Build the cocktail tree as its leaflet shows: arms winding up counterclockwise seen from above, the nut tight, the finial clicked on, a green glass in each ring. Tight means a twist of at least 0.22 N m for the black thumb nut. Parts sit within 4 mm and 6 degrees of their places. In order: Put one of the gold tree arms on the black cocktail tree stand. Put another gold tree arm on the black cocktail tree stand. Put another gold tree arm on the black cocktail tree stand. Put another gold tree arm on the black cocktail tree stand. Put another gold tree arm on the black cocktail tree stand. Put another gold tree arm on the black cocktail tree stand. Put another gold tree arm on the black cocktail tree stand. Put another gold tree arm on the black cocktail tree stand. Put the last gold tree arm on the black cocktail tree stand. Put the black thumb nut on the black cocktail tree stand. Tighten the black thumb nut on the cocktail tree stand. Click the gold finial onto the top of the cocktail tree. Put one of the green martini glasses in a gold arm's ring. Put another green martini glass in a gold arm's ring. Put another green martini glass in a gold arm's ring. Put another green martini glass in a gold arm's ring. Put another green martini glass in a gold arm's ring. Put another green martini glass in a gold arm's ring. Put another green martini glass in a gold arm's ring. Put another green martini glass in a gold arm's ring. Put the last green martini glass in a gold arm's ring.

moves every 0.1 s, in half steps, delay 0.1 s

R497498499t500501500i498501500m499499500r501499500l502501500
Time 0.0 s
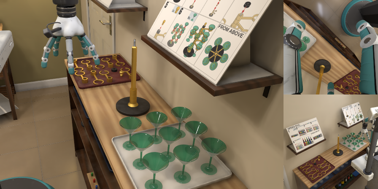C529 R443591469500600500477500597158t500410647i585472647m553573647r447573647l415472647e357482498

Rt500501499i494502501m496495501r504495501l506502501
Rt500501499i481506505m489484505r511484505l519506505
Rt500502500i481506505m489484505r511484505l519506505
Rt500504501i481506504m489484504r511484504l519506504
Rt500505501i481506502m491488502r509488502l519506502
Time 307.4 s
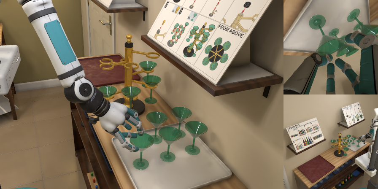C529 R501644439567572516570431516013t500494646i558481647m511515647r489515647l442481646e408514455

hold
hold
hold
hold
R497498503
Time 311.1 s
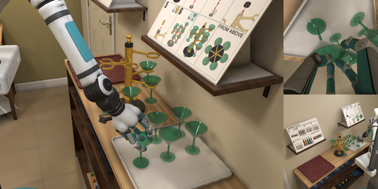C529 R506649441558581514578441519013t500494646i544486647m511515647r489515647l454485647e414518457

R462490484
R472492489
R485496493
R493498498
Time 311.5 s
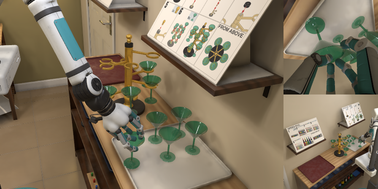C529 R499647438558581514578441519013t500494646i544486647m511515647r489515647l454485647e409514456

hold
hold
R491480512
R486462526
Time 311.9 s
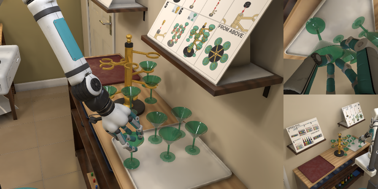C529 R499647438557581514578441519013t500494646i544486647m511515647r489515647l454485647e409514456

R480446539501500502500
R475436549501498502500
R474426556
R473424561500498500500
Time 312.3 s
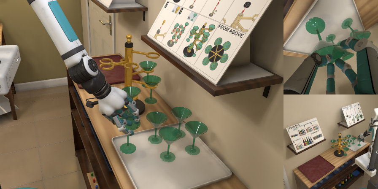C529 R495635448557581514579441520013t500494646i544486647m511515647r489515647l454485647e401506462

R473424561
R473426561501498502500
R472426563
R472428563501498502500
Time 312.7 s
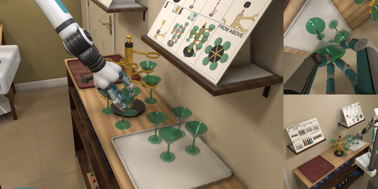C529 R490618461556581514579442521013t500494646i544486647m511515647r489515647l454486647e387496472

R473428565
R473430565
R471432568
R472434570501498502500
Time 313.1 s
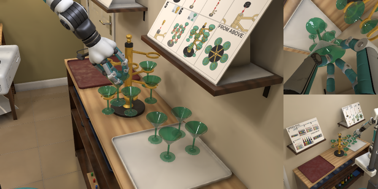C529 R484603476556582515579442521013t500494646i544486647m511515647r489515647l454485647e370491480

R473436572
R474440573503500501500
R473446578503502501500
R472452582
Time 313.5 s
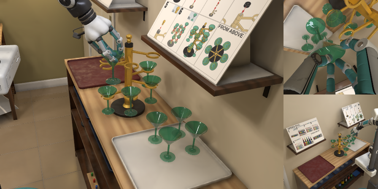C529 R478590493556582515579442521013t500494646i544486647m511515647r489515647l454486647e355489483

R474462586501502502500
R477470589
R478476591503504503500
R478482593503506503500
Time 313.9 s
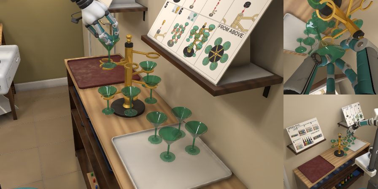C529 R473582512555582514580443520013t500494646i544486647m511515647r489515647l454486647e348490482

R481488594503504503500
R484496595505504502500
R485504595506506504500
R487508594506508504500
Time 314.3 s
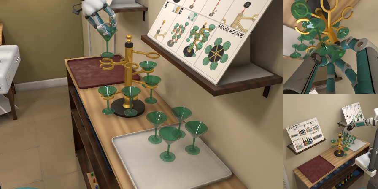C529 R469580531554583513581444516013t500494646i544486647m511515647r489515647l454486647e351490481

R489516593506508504500
R493522592506508504500
R496528589506510506500
R500532587506510506500
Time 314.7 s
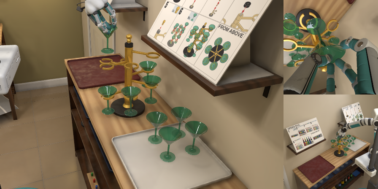C529 R467585555552585512584447508013t500494646i544486647m511515647r489515647l454486647e360490488

R509540584508514504500
R517546577508518504500
R526556567506522504500
R537562555505526502500
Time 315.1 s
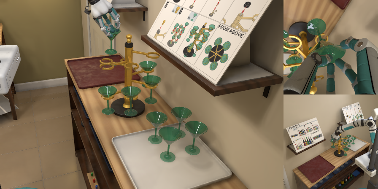C529 R471595573550586509587450495013t500494646i544486647m511515647r489515647l454486647e373493501

R544564539506530500500
R548562525506530500500
R545554511506524498500
R537544497504520499500
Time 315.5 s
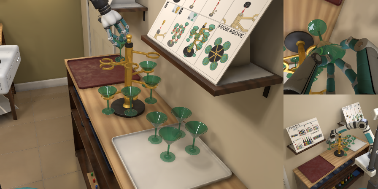C529 R481609582550586501584452474013t500494646i544486647m511515647r489515647l454486647e386502516

R522522479504512499500
R507504468
R499496475
hold
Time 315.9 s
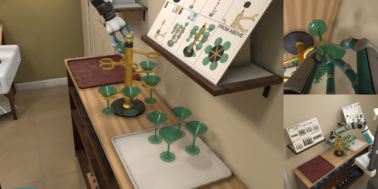C529 R485614578551586499581451467013t500494646i544486647m511515647r489515647l454486647e391506519

R499498498
hold
hold
hold
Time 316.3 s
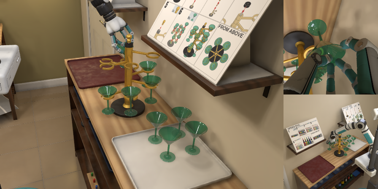C529 R485614578551586499581451467013t500494646i544486647m511515647r489515647l454486647e391505518

R498496494
R497496492
R498496494
hold
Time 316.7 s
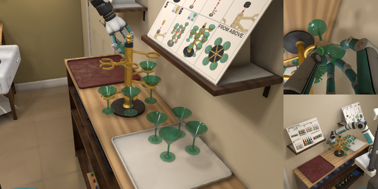C529 R485614577551586499581451467013t500494646i544486647m511515647r489515647l454486647e391505518

hold
R501498496492500501500
R503498490486500503500
R507498489482500504500
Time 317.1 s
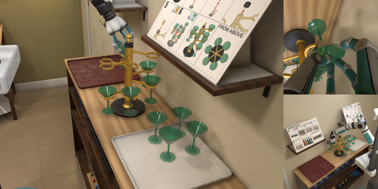C529 R486614576551586495581451469013t500494646i544486647m511515647r489515647l454486647e391506518

R508498482479500506500
R508498474484500504500
R505500466
R501504461
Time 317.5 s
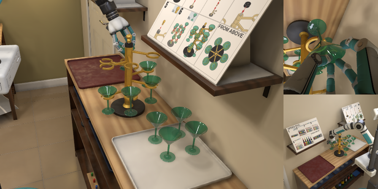C529 R488614572548587485583450475013t500494646i544486647m511515647r489515647l454486647e393508521

R500510466
R501518478
R497522492
R497514499
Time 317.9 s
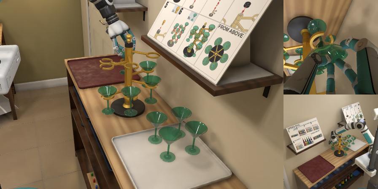C529 R488618567548586485583450475013t500494646i544486647m511515647r489515647l454486647e394507519

hold
hold
R497496497
R497498497
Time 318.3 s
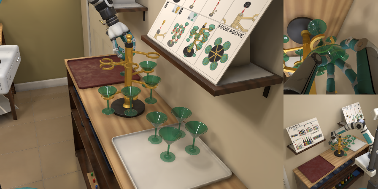C529 R488619567548586485583450475013t500494646i544486647m511515647r489515647l454486647e394508519

R497504497
R499510496
R499512496
R499510496
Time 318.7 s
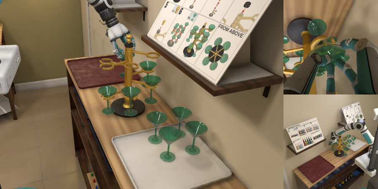C529 R488621567548586485583450475013t500494646i544486647m511515647r489515647l454486647e395508520

hold
R497500499
hold
hold
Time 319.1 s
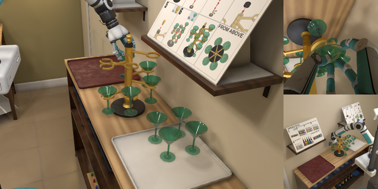C529 R488622567548586485583450475013t500494646i544486647m511515647r489515647l454486647e395509520

R499496496
hold
Ri506498501l494498501
hold
Ri506498501
Ri505498500l495498500
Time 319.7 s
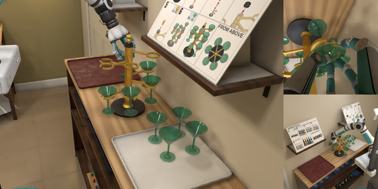C529 R488622567548586485583450475013t500494646i547485648m511515647r489515647l451485648e395509520

hold
Ri503499500l496498500
Ri503499500l497499500
Ri503499499l497499499
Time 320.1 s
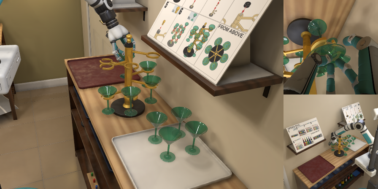C529 R488622567548586485583450475013t500494646i552483648m511515647r489515647l446482648e395509520

Rl497499499
Ri503499499l497499499
Ri504499500
Ri504499500
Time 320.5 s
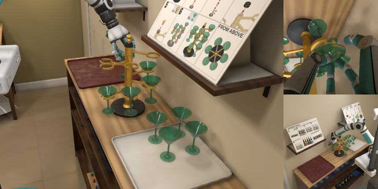C529 R488622567548586485583450475013t500494646i555482647m511515647r489515647l442481647e395509520

hold
R495490498
R489476500
R479462490
R465454474501504496500
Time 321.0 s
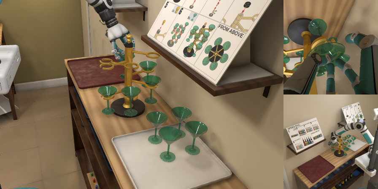C529 R487620567548586485583450475013t500493646i558482647m511515647r489515647l442481647e394508519

R457454452500506494500
R456456431499508492500
R460460414500508489500
R465462404500508489500
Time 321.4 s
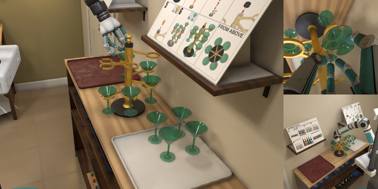C529 R479610558551584483580446472013t500493646i558482647m511515647r489515647l442481647e384500511

R470466400498510490500
R479470397498510490500
R490476395498508490500
R497480393498506490500
